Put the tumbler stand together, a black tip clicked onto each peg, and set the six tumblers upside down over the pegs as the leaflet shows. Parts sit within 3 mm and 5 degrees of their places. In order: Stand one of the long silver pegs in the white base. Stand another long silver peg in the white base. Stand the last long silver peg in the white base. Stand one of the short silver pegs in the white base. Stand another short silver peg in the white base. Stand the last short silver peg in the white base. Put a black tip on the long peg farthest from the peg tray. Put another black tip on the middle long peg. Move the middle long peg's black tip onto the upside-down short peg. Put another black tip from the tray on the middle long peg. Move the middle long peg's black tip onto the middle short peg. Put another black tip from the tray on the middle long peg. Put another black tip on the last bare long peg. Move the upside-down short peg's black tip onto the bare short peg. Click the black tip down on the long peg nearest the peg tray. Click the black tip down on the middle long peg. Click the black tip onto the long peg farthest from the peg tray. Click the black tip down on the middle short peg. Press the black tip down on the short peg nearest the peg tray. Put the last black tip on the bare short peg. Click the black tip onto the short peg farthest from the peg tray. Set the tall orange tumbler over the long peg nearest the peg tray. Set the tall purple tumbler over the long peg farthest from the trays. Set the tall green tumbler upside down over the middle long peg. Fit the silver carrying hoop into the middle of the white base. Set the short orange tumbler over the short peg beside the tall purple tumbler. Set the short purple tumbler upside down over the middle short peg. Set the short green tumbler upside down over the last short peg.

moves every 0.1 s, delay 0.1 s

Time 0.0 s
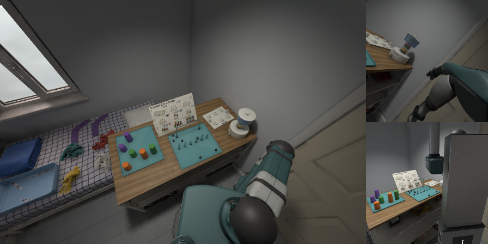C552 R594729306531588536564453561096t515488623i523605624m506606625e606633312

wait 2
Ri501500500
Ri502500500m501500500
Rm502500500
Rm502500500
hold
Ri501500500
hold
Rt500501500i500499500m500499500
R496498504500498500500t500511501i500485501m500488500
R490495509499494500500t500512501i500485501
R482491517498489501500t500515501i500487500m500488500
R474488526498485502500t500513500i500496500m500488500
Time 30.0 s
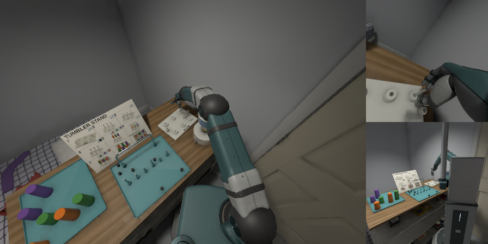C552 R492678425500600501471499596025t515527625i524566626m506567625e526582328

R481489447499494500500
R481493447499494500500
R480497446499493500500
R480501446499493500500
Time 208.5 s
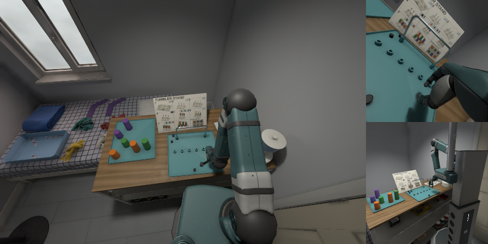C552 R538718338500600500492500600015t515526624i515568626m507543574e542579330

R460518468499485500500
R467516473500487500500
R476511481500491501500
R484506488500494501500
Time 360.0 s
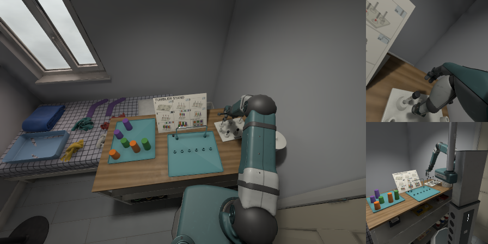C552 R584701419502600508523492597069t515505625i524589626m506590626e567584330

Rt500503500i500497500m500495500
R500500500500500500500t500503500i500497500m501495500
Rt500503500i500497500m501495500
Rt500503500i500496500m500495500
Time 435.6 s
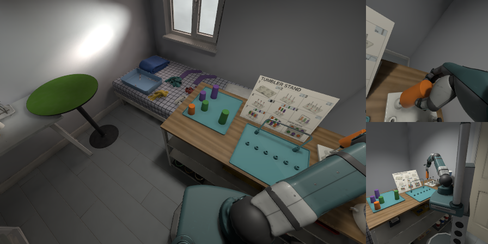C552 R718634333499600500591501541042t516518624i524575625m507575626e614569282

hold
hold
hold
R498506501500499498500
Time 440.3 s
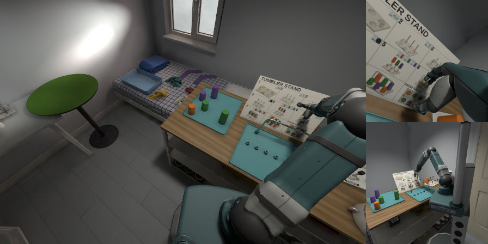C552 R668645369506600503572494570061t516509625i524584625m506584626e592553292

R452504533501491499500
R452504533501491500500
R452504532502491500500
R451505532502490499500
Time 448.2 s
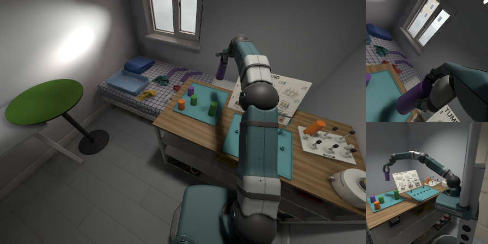C552 R564610449502598519509481598042t515516624i524573625m506573626e555567322

B435504435
B434504435
B438504439
B444503445
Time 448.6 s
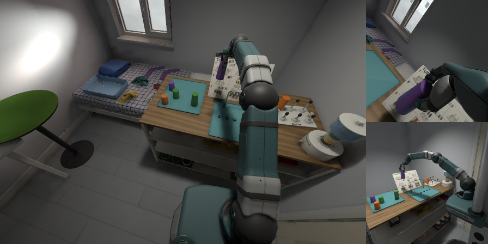C552 R564610449502598519509481598042t515516624i524573625m506573626e555567322

B451502453
B461502463
R499500500 B472501472
B484501486
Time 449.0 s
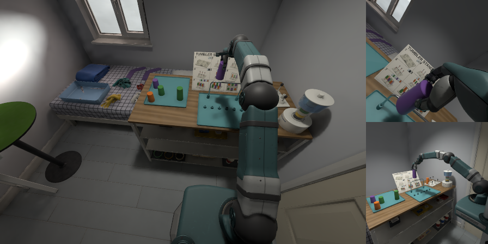C552 R564610449502598519509481598042t515516624i524573625m506573626e555566323

R498501502
hold
hold
hold
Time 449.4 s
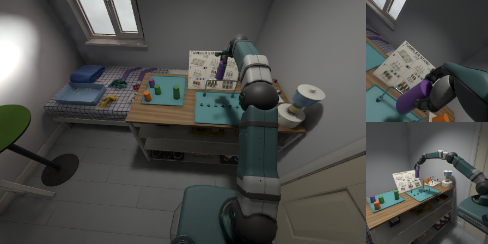C552 R563610449502598519509481598042t515516624i524573625m506573626e555566322

hold
Rt500511499i499495499m500494498
hold
hold
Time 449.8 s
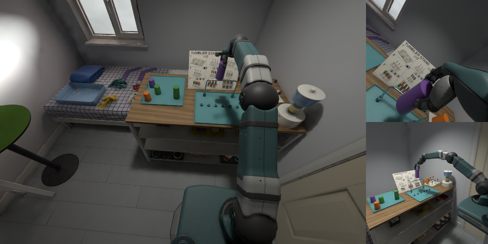C552 R563610449502598519509481598043t515515624i524573625m506573626e555566322

hold
B500500500
B506500495
B516500485
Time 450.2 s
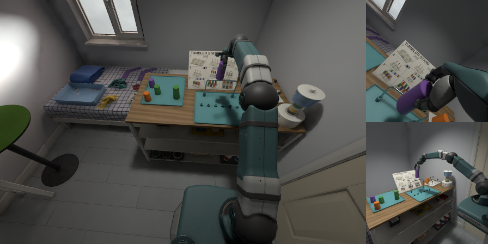C552 R563610449502598519509481598043t515515624i524573625m506573625e555566322

B528499471
R502502502 B540498457
R503501501 B550497449
B557497444
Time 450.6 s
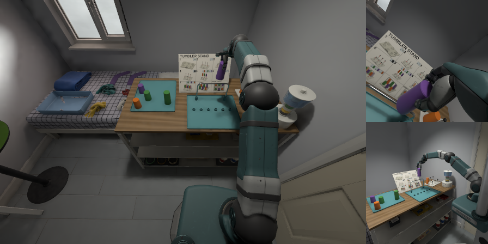C552 R564610449502598519509481598043t515515624i524573625m506573625e553566320

R501500501 B562496439
B565496436
B565496436
B563496439
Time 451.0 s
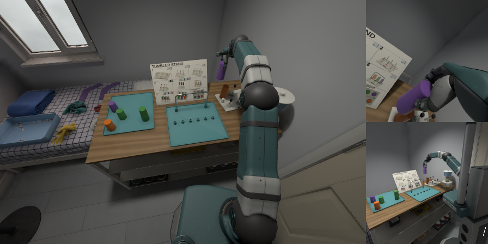C552 R564610449502598519509481598043t515515624i524573625m506573625e553566319

B559496443
B552497451
B542498461
R499498498 B530498472
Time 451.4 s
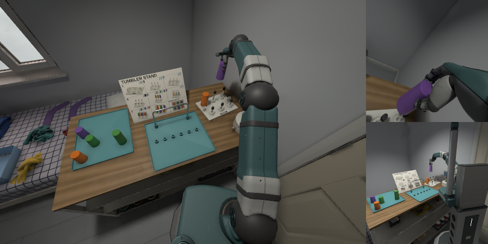C552 R564611449502598519509481598043t515515624i524573625m506573625e553567320

R498498497 B518499483
R498498498
hold
hold
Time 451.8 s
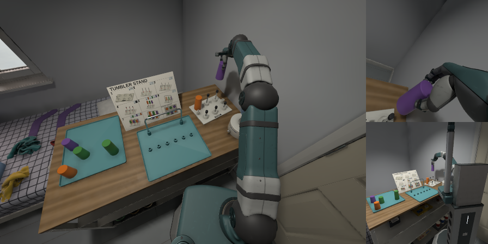C552 R563610449502598519509481598043t515515624i524573625m506573625e555566322

hold
hold
hold
R504507498500501500500
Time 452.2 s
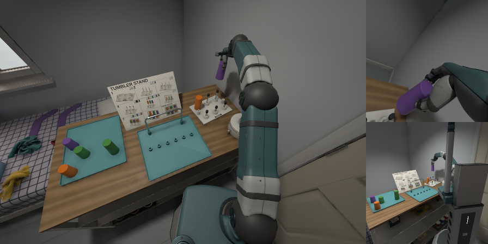C552 R563610449502598519509481598043t515515624i524573625m506573625e555566322

R510515497
R517517496500502500500
R521516494500503500500
R518525494500503500500
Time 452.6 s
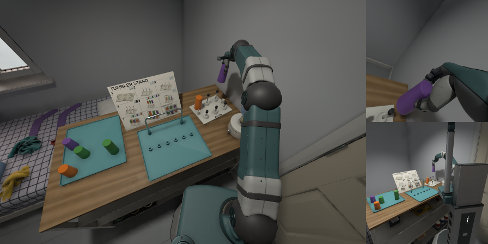C552 R568616448502598519512481597043t515515624i524573625m506573625e556566322

R511534497
R498536501500500500500
R488531504500498500500
R485521504
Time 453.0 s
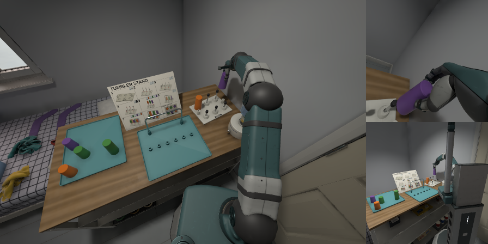C552 R569631447502598519512481597043t515515624i524573625m506573625e557568323

R488511503500498500500
R493505502
R495503501
hold
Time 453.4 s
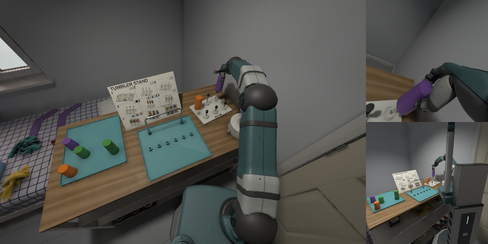C552 R566635448502598519511481598043t515515624i524573625m506573625e556569324

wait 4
R499499500
hold
hold
hold
R500507501
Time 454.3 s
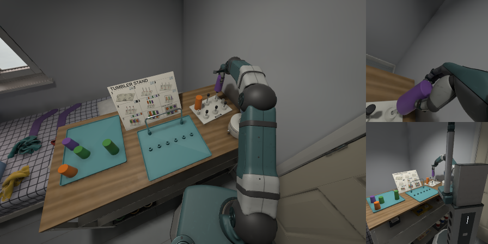C552 R565635448502598519511481598043t515515624i524573625m506573625e556569324

R500516502499499499500
R500526501
R500533500500500500500
R500536500
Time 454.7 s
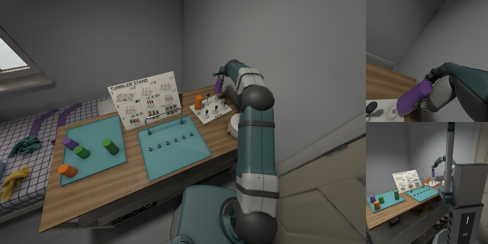C552 R565641449503598518509482598043t515515624i524573625m506573625e556572326

R500535500
R500529500
R500522500
R500516500
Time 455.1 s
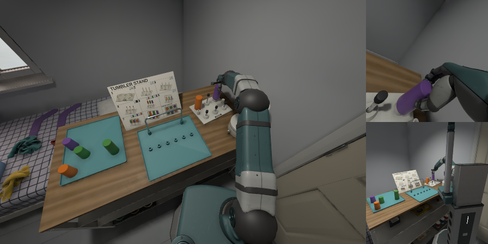C552 R565656449502598518510482598043t515515624i524573625m506573625e556579329

R500513500
R500509499
R500505499
R500502500
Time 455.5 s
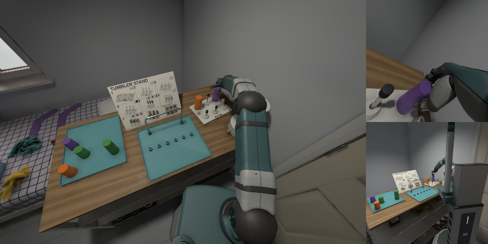C552 R565661449502598518510482598043t515515624i524573625m506573625e556580330

hold
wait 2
Rt500506499i500498499m500497499
Rt500501500i500500501m500499500
Rt500498500i500502500m500502500
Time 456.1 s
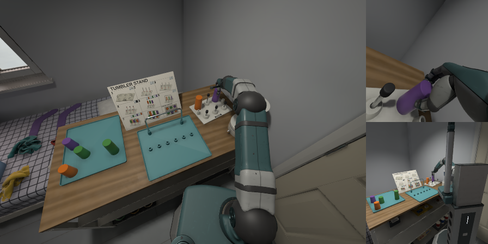C552 R565662449502598518510482598044t515514624i524573625m506573625e556581330

Rt500496500i500504500m500504500
Rt500492500i500511500m500511500
Rm500510500
Rt500498500m500507500
